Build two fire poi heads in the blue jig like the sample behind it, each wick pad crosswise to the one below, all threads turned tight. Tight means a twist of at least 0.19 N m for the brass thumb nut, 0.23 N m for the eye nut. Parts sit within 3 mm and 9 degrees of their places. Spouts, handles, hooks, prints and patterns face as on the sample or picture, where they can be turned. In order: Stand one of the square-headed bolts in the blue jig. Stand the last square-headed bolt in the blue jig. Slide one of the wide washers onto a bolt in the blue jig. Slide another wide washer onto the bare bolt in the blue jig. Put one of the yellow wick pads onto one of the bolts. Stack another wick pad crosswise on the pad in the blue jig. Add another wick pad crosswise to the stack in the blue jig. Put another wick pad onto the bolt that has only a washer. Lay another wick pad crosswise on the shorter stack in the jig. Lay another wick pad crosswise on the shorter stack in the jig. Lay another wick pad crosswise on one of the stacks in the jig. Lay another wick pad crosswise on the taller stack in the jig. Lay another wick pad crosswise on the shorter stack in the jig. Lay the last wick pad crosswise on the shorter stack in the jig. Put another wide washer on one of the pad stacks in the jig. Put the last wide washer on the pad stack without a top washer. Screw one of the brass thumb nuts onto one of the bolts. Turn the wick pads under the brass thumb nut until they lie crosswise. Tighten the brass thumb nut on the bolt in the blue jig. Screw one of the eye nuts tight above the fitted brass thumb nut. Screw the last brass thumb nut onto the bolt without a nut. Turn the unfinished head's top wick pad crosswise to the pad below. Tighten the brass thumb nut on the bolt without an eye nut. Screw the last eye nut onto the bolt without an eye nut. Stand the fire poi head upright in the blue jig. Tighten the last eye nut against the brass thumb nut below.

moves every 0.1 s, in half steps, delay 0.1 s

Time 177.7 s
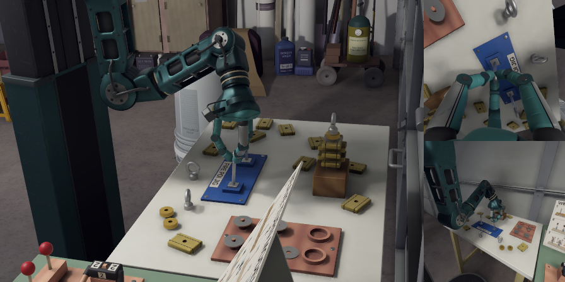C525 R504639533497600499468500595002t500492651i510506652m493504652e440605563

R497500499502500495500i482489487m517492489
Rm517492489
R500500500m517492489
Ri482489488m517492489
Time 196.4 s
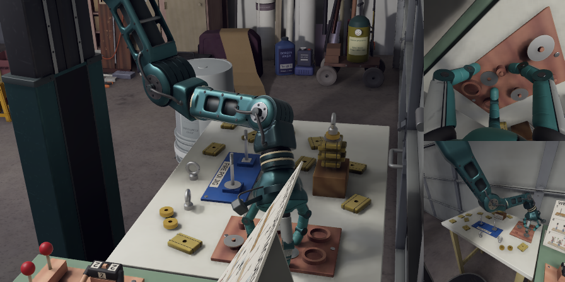C525 R523655470501600500489500599060t500462652i533519652m467519652e473594533

R487506482
R487506482i501501501
R486506480
R487506484
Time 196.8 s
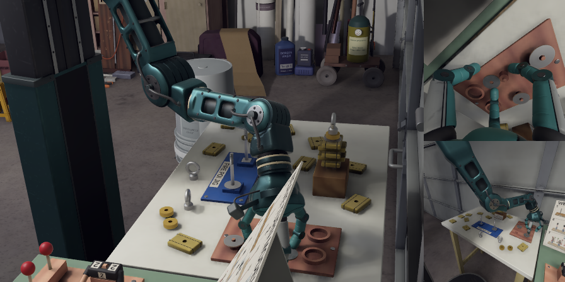C525 R521655467501600500489500599060t500462652i532519652m466520652e473593531

Ri502501501m501499500
R496504497
R498498501
R498488501m502499500
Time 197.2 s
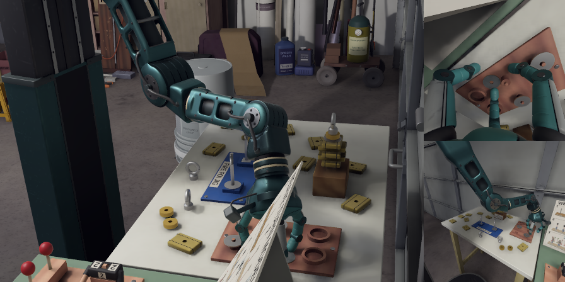C525 R520655465501600500489500599060t500462652i532519652m466520652e472593530

R498474501m501500500
R496466496
R492466488i499500500
R493472486
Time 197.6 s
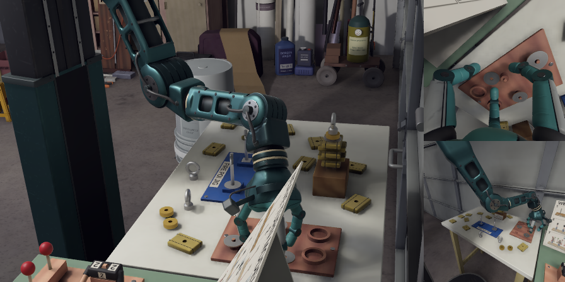C525 R519650464500600499489501599060t500462652i534520653m467519652e472593530

R496486491
hold
hold
R491490513
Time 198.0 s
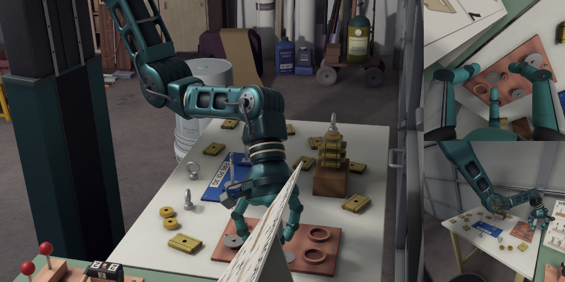C525 R518647463500600500489501599060t500462652i533519653m467519652e472593529

R481478525
R477476530
R481478525
R489488514
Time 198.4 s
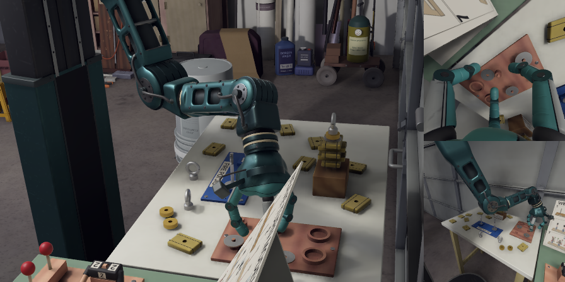C525 R515643467501600499489501599060t500462652i533519653m467519652e469595533

hold
R500500500
R500500500
Rm499500500
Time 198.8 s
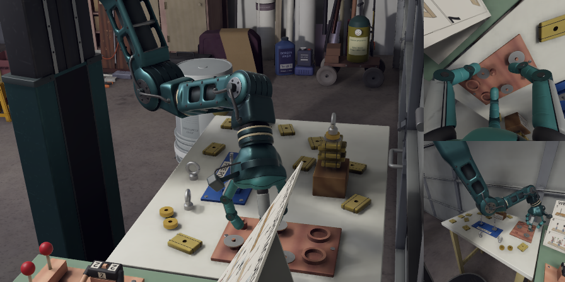C525 R514642469500600499489501599060t500462652i533519653m467519652e468596534

Rt500493502i506503501m494504502
Rt500482504i514508502m483510503
Rt500464502i530517502m469518502
Rt500465498i530518499m467519498
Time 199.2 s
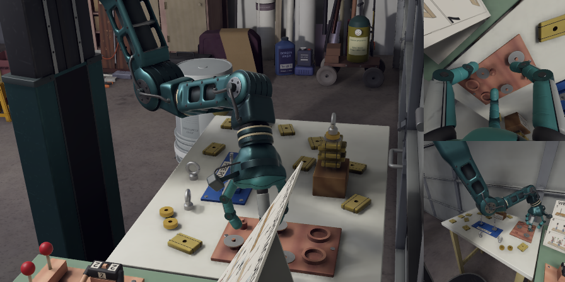C525 R514642469500600500489501599084t500449656i542524655m456525655e468596534

Rt500476497
Rt500489498i513507497m488507497
Rt500495499i507504498
Rt500497499
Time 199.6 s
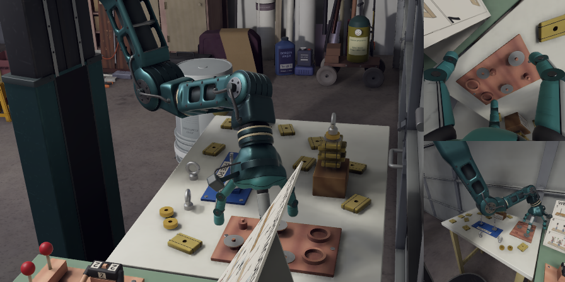C525 R514642469500600500489501599148t500418653i570540653m428542653e468596534

hold
R502500504500498500500t500507500i497498500m503498500
R510502515501490502500t500513500i492496500m508495500
R520504526501478502500t500512500i490494500m510494500
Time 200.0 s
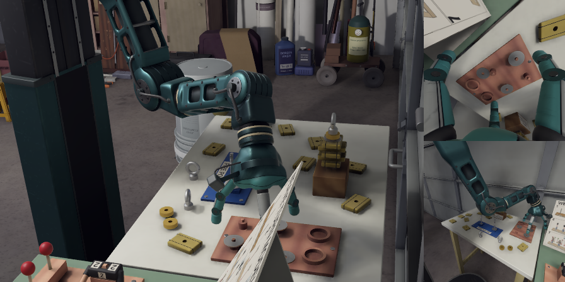C525 R514642469500600500488501599148t500418653i571541653m428542653e468596534

R532508529500466500500t500508500i490494500m509495500
R539512521500458500500t500505500i490494500m509495500
R537518493500458500500t500504500i490494500m509495500
R530522467502464499500t500504500i490494500m509495500
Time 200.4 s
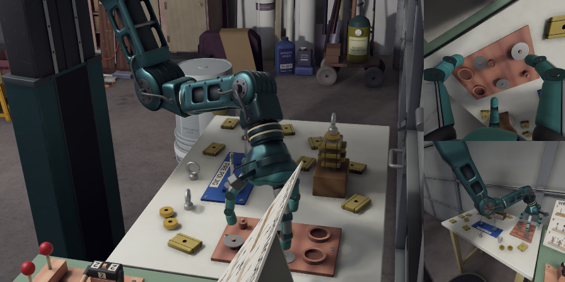C525 R520643474499600500466500594121t500431653i559534653m440535653e468597536

R520524459502478499500t500506500i490494500m509495500
R511522468500488500500t500507500i490494500m510494500
R503514483t500508500i490494500m510494500
Rt500508500i490494497m510494500
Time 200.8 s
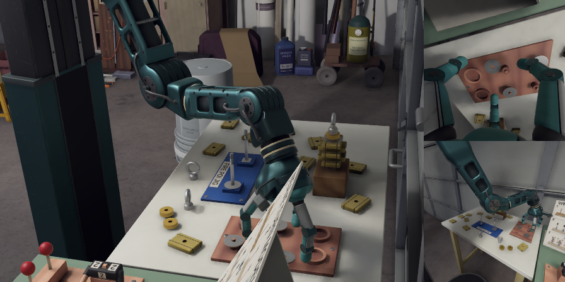C525 R525648467499600501449499586098t500438653i546527653m451528653e471593530

Rt500508500i490494492m510494496
Rt500508500i490494488m510494491
Rt500509500i491495487m510494487
Rt500511494i497498493m507496490
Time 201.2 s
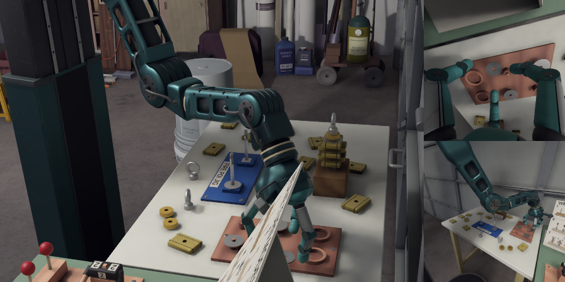C525 R525649466499600500449500586071t500448653i533519645m464521649e471593530

Rt500512490i498499496m504498494
Rt500511487m503499496
Rt500509492i498499498m502499498
Rt500504501i495497497m504498497
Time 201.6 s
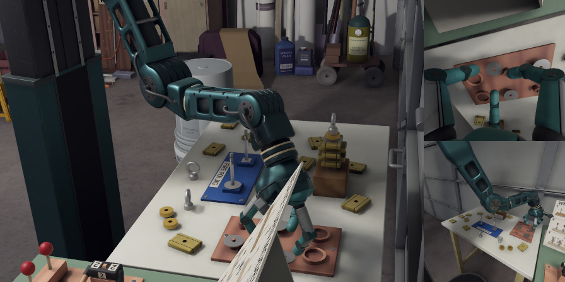C525 R525649466499600500449500586052t500463643i528516637m472516638e471593530

Rt500499501i499500500m500500499
Rt500501496
R500508500t500501497i499500500m501499499
R500522500499500498500t500502496i501501500m499500500
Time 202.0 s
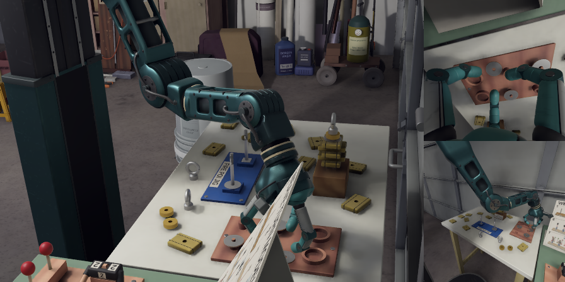C525 R525649466499600500449500586047t500466641i526515636m473515636e471593530

R501532502
R501538502
R502536499
R501530497
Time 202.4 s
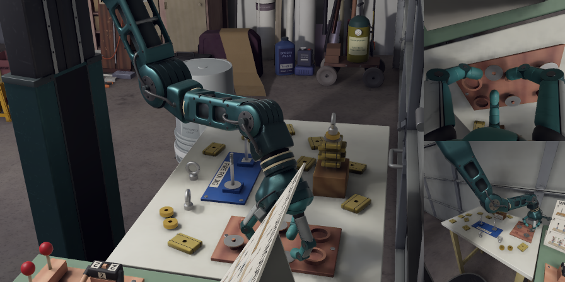C525 R525655467500600500449500586046t500468637i527516636m473516636e471594530

R499524498
R500516500
R499512503502500499500
hold
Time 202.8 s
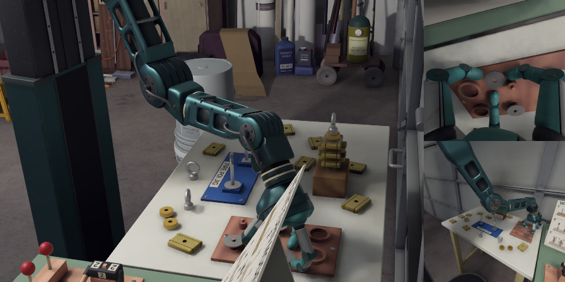C525 R525659466500600499449501586046t500469636i527516636m473516636e472593530

hold
R498508501t500499501i500500502m499500502
R498506501
Ri501500502
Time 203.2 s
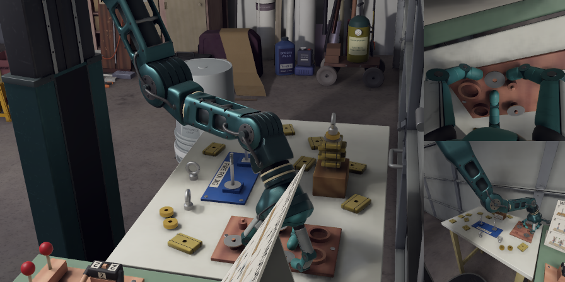C525 R525659466501600500449501586046t500469636i527516635m473516636e472593530

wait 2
Rt500504500i496498500m504498500
hold
Rt500505500m504498500
Rt500504500i496498500m504498500
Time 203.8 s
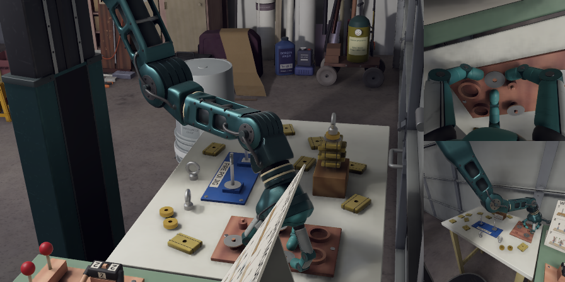C525 R525659466501600500449500586041t500471636i525514636m475514636e472593530

Rm504498501
Rt500503501i497498501m504498501
Rt500503501i497498501m504498501
Ri496498501m504498501
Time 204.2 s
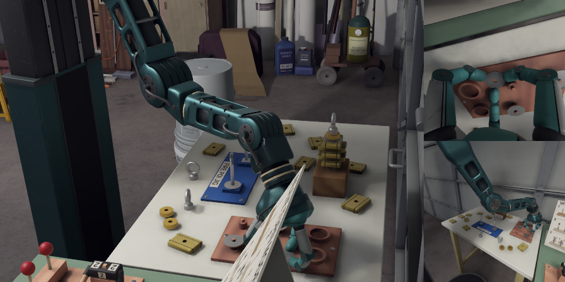C525 R525659466501600500449501586032t500475636i521512636m479512636e472593530

Rt500499499i499499499m501499499
Rt500501498i496498497m504498497
Rt500502498
hold
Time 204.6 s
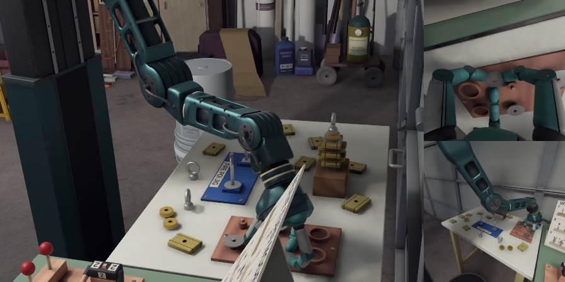C525 R525659466501600500449500586031t500476636i521512636m480512636e472593530

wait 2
R499502503
R499500503
R499496503
R498490501
R500484500
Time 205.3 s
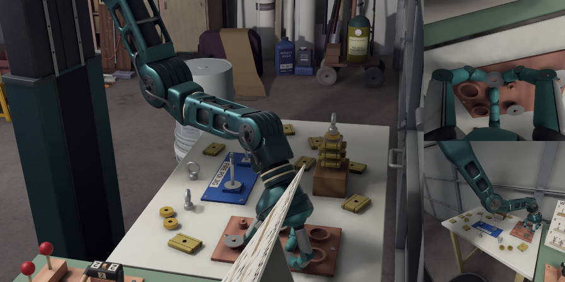C525 R525659466500600500449500586031t500476636i521512636m480512636e471593530

R500484500
R500490500
hold
hold
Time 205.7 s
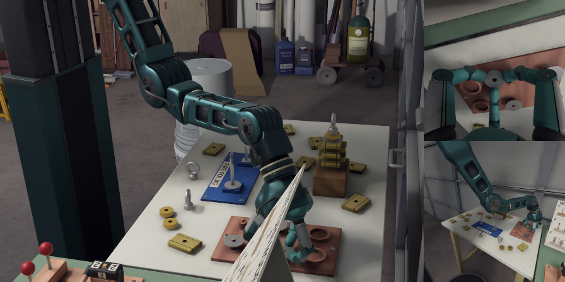C525 R525656466500600500449500586031t500476636i521512636m480512636e471593530

R500482504
R499464512
R497454530500502500500
R495454547500504500500
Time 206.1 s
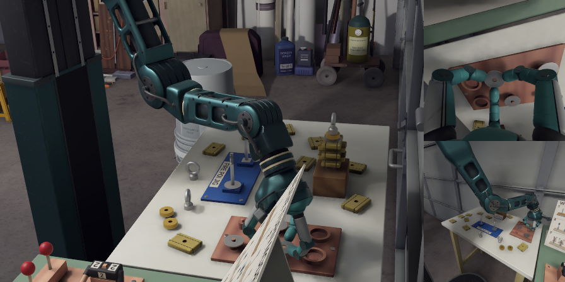C525 R525653467500600500449500586031t500476636i521512636m480512636e470594531

R492458564500506500500
R490462574500506500500
R489468581501506502500
R490472583501506502500
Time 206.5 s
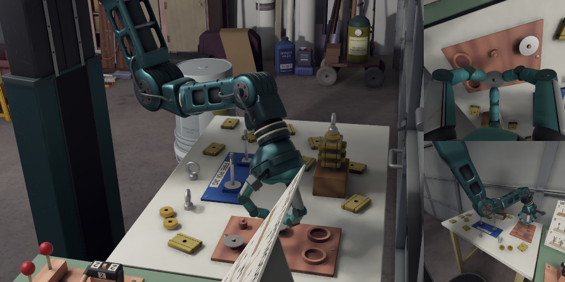C525 R523644480501600499452501588031t500476636i521512636m480512636e466599540

R490476583
R488480584503504501500
R488484584
R489484586
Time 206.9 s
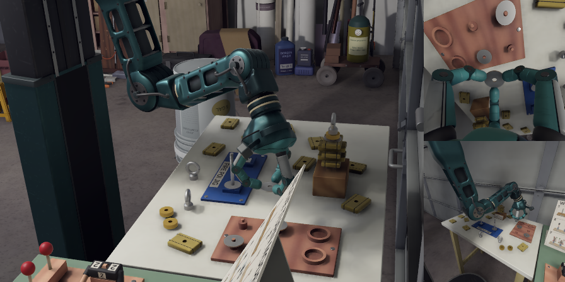C525 R521638498501600499455501590031t500476636i521512636m480512636e461602549

R489486586
R489488586500498500500
R491490585
R491490585501496502500
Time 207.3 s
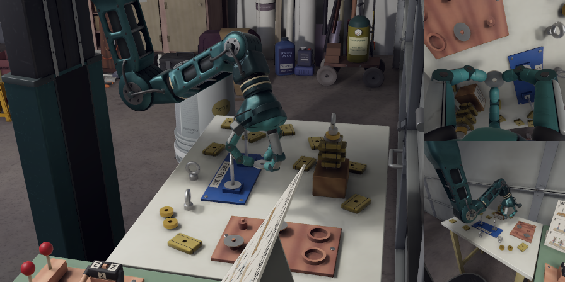C525 R518635518501600499455501589031t500476636i521512636m480512636e453605558

R489492586503494501500
R489494586503492501500
R489496586502490499500
R489498586500490500500
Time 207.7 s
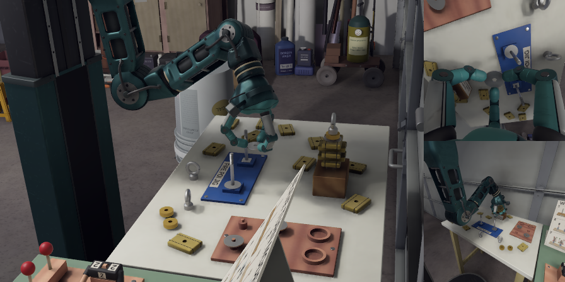C525 R516633534501600500452501588031t500476636i521512636m480512636e449605561

R489500586501490502500
R490502583503488501500
R492506573503488501500
R492510564501490502500
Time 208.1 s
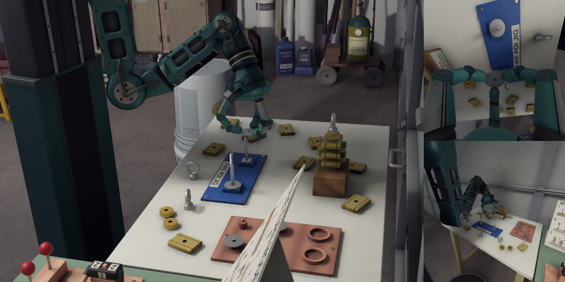C525 R514633553501600500445501584031t500476636i521512636m480512636e445605563

R495514547500492500500
R496516531502494499500
R498512514
hold
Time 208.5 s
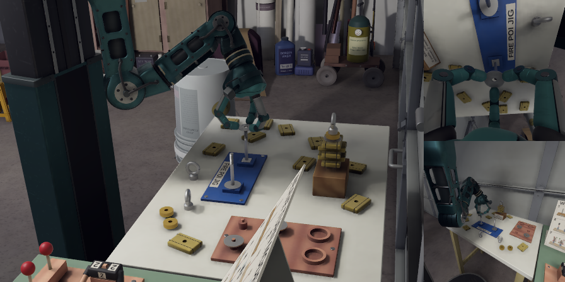C525 R513636563501600500440501580031t500476636i521512636m480512636e443605563

hold
hold
R500500500
hold
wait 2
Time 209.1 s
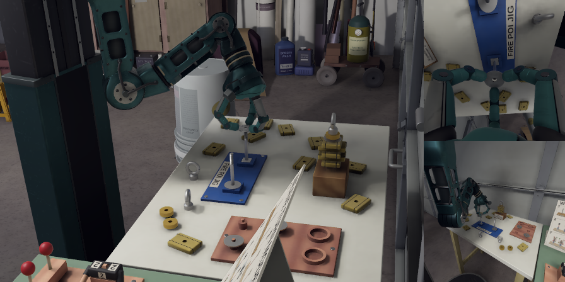C525 R513636564501600500440500580031t500476636i521512636m480512636e443605563

R500504500498500501500
R500506500
R501508502
R500508500
hold
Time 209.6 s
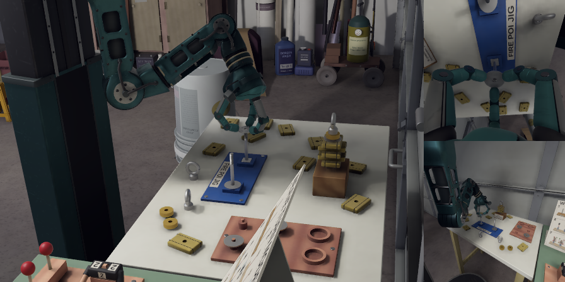C525 R513638564500600500440501580031t500476636i521512636m480512636e443605563

hold
hold
R500516500
R500534500
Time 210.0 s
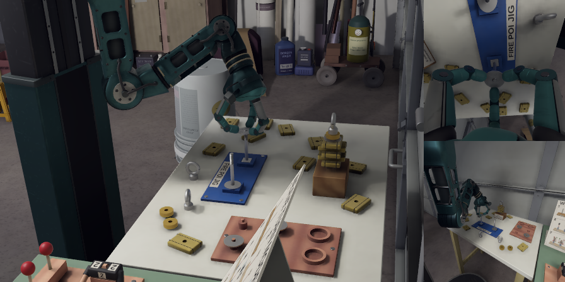C525 R513638564500600500440500580031t500476636i521512636m480512636e443605563

R500542500
R500542500
R500542500
R500542500i496497498
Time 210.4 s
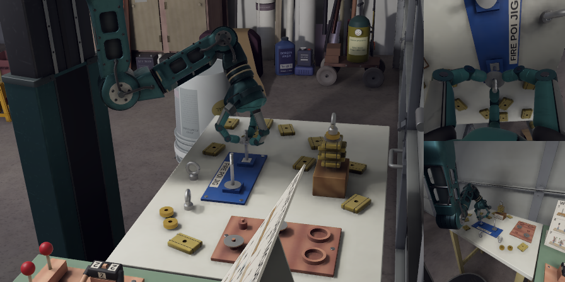C525 R513646564500600500440500580031t500476636i521512636m480511635e440605562

R500540500i496497498
R500538500i496497498m504497498
R500528500i496497498m504497498
R500516500i496497498m504497498
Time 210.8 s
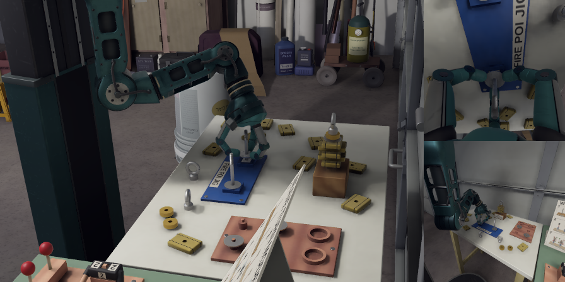C525 R513655564500600500440500580031t500476636i521512636m480511636e439605562

R500506500i496497498m503497498
hold
hold
Rt500501500i498498499m502499499
Rt500500501i499500500m501500500
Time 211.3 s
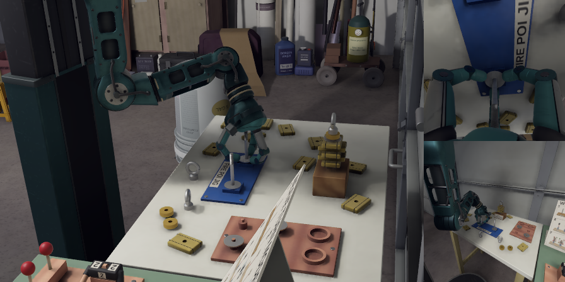C525 R513657564500600500440500580031t500476636i521512636m480511636e438605562

Rt500499500i501501500m499501500
Rt500498500i502501500m498501500
Rt500497499i503502500m497502500
Rt500496500i503502500m496502500
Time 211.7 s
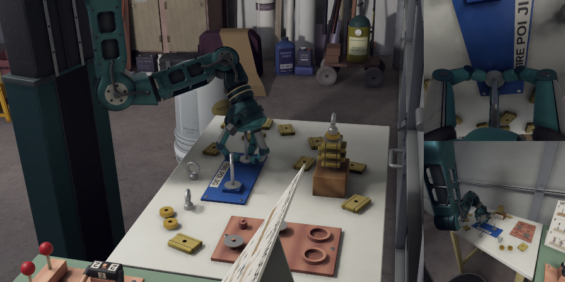C525 R513657564500600500440501580032t500475636i522512636m480512636e438605562

Rt500495500i504503500m495503500
hold
hold
Rm498501500
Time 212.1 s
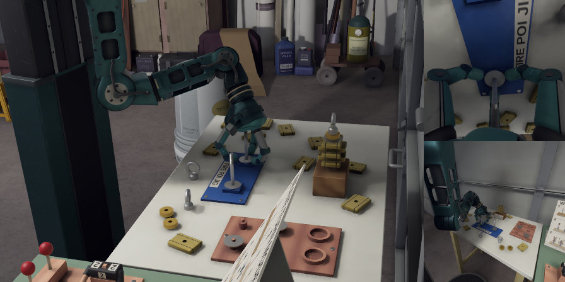C525 R513657564500600500440501580043t500470636i526515636m475515636e438605562

hold
hold
R500486500
R500470500
R500464500
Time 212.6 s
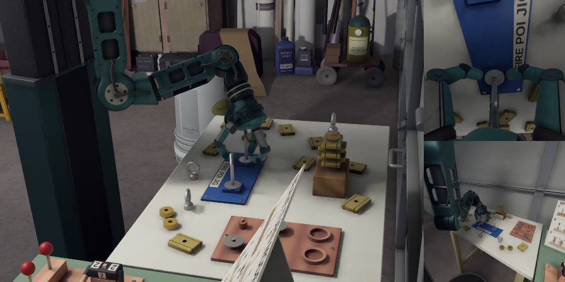C525 R513655564500600500440501580046t500469636i527515636m473516636e438605562

R500468500
R500480500
hold
hold
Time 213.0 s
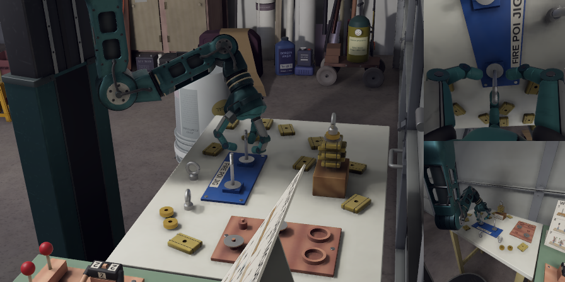C525 R513649564500600500440501580046t500469636i527515636m473516636e439605562

hold
Rt500498502i502501502m498501502
Rt500487511i512507511m489507511
Rt500470517i528516517m472516517
Rt500460514i537522514m463521514
Rt500464505i533519505m467519505
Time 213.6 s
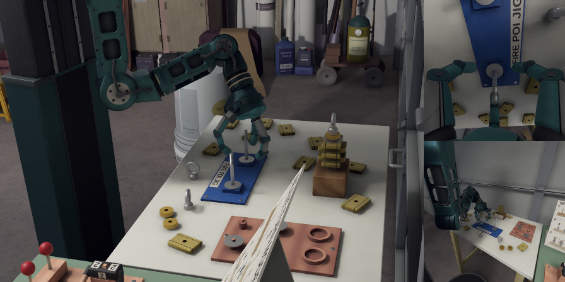C525 R513649564500600500440501580089t500448651i546526651m454526651e439605562

Rt500476499i521512499m480512499
Rt500488498
Ri503502499
hold
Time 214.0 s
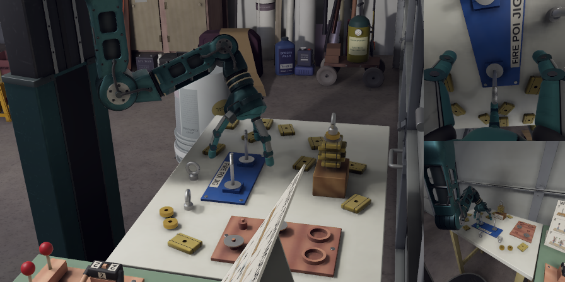C525 R513649564500600500440501580148t500417653i573542653m428542652e439605562

hold
R500496513500488500500t500503500i499499500m502499500
R498492532500476500500t500511500i494496500m507496500
R492486555501468502500t500513500i490494500m511494500
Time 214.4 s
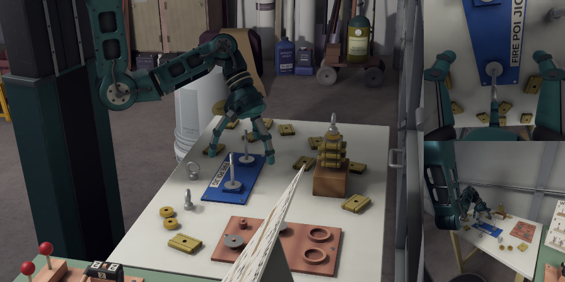C525 R513649566500600499436501576148t500418652i572541653m429541652e439605562

R482482572501466502500t500510500i490494500m510494500
R461478578500482500500t500507500i490494500m510494500
R440480572502504499500t500505500i490494500m510494500
R430484553503526501500t500504500i490494500m510494500
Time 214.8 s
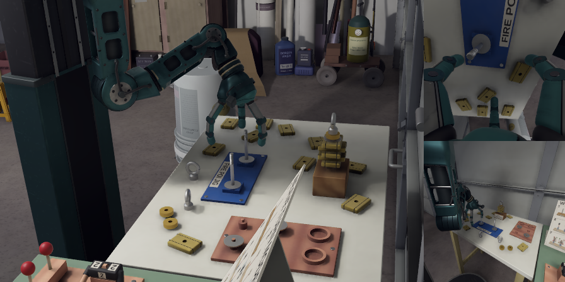C525 R507645580500600499424501565119t500432653i559534653m442534652e438605561

R432492530501538502500t500505500i490494500m510494500
R446502513501536502500t500507500i490494500m510494500
R465510506501528502500t500508500i490494500m510494500
R483508502501516502500t500509500i490494500m510494500
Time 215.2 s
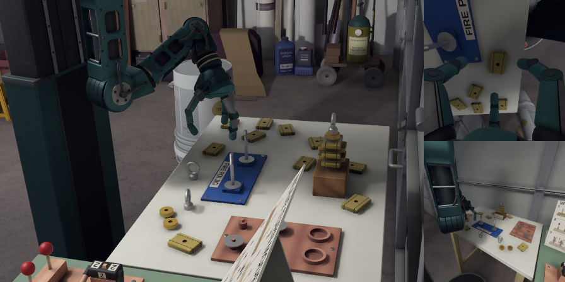C525 R494644587500600500440500580095t500439653i547527653m454526652e437605558

Rt500509500i490494500m510494500
Rt500509500i490494500m510494500
Rt500509500i495497500m504497500
Rt500512500i495497500m504498500
